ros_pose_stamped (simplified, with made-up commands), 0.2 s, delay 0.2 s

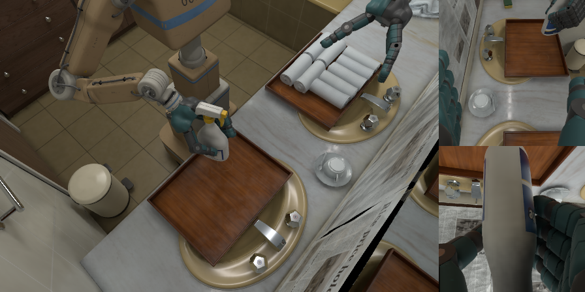R 467 -318 1075, 73 19 -66, -23 97 2, 46, tips 0 -38 180, 43 34 184, 14 34 184, -14 34 184, -43 34 184. L 656 93 1259, 0 -82 -58, -100 0 0, 156, tips 0 97 180, 43 -93 183, 14 -93 183, -14 -93 183, -43 -93 183. Camera 793 -613 1886, -34 31 -89, 74 68 -4
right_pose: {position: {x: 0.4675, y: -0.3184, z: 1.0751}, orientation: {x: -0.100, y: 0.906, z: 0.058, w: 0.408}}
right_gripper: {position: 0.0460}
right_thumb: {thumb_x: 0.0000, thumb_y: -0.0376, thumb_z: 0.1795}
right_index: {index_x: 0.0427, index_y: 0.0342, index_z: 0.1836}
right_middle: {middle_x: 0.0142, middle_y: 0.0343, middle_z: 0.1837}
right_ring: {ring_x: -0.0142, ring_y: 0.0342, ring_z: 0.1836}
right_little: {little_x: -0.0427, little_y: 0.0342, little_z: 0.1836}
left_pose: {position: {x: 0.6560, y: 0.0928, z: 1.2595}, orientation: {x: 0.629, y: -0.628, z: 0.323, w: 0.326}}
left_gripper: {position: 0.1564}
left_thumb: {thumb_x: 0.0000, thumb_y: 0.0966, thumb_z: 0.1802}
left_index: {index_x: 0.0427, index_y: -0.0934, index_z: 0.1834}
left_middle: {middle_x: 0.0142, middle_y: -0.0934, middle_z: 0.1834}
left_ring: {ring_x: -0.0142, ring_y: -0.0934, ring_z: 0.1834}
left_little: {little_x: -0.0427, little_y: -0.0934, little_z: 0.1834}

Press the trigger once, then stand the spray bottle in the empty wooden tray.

right_pose: {position: {x: 0.4760, y: -0.2192, z: 1.0961}, orientation: {x: -0.238, y: 0.881, z: 0.128, w: 0.388}}
right_gripper: {position: 0.0314}
right_thumb: {thumb_x: 0.0000, thumb_y: -0.0086, thumb_z: 0.1702}
right_index: {index_x: 0.0427, index_y: 0.0208, index_z: 0.1804}
right_middle: {middle_x: 0.0142, middle_y: 0.0209, middle_z: 0.1804}
right_ring: {ring_x: -0.0142, ring_y: 0.0201, ring_z: 0.1804}
right_little: {little_x: -0.0427, little_y: 0.0211, little_z: 0.1804}
left_pose: {position: {x: 0.6563, y: 0.0933, z: 1.2593}, orientation: {x: 0.629, y: -0.628, z: 0.323, w: 0.326}}
